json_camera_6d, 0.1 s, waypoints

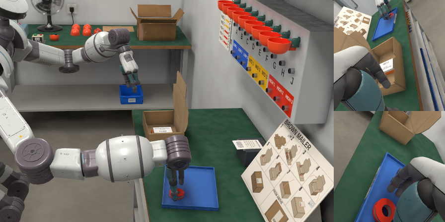R 33 280 1599, 4 91 42, 10 -42 90, 76, tips 22 10 153, 30 106 155, 6 106 155. L -172 -117 2132, 10 87 48, -48 -38 79, 27, tips 21 -25 153, 22 -91 155, 8 -54 93. Base. Camera 952, 4 -91 -41
{"right": {"position": [0.033, 0.280, 1.599], "rotation": [-0.994, -0.002, 0.108, 0.098, -0.423, 0.901], "gripper": 0.076, "thumb": [0.022, 0.010, 0.153], "index": [0.030, 0.106, 0.155], "middle": [0.006, 0.106, 0.155]}, "left": {"position": [-0.172, -0.117, 2.132], "rotation": [-0.871, 0.309, -0.382, -0.481, -0.383, 0.788], "gripper": 0.027, "thumb": [0.021, -0.025, 0.153], "index": [0.022, -0.091, 0.155], "middle": [0.008, -0.054, 0.093]}, "base": [0.000, 0.000, 0.000]}

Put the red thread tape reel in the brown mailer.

{"right": {"position": [0.033, 0.293, 1.605], "rotation": [-0.994, -0.078, 0.074, 0.100, -0.421, 0.902], "gripper": 0.076, "thumb": [0.022, 0.010, 0.153], "index": [0.030, 0.106, 0.155], "middle": [0.006, 0.107, 0.154]}, "left": {"position": [-0.172, -0.118, 2.132], "rotation": [-0.871, 0.308, -0.382, -0.481, -0.382, 0.789], "gripper": 0.028, "thumb": [0.022, -0.026, 0.153], "index": [0.022, -0.091, 0.154], "middle": [0.008, -0.055, 0.094]}, "base": [0.000, 0.000, 0.001]}
